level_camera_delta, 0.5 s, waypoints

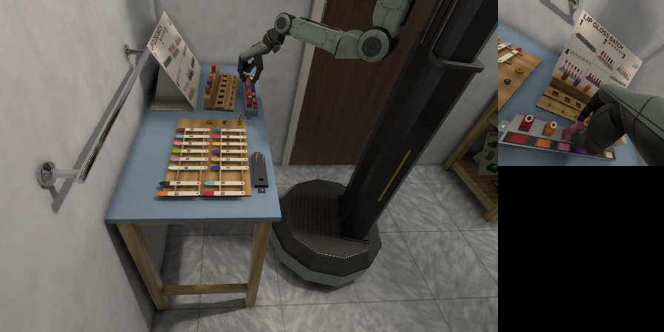R 34 552 1109, 0 100 0, -97 0 26, 12, tips 20 34 148, 21 78 150, 8 53 90, -13 48 79. Base. Camera 1415, 4 69 72, 100 -6 0

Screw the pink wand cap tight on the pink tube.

R499500500500431500499t500500500i500499500m500500500r500500500 B500500500
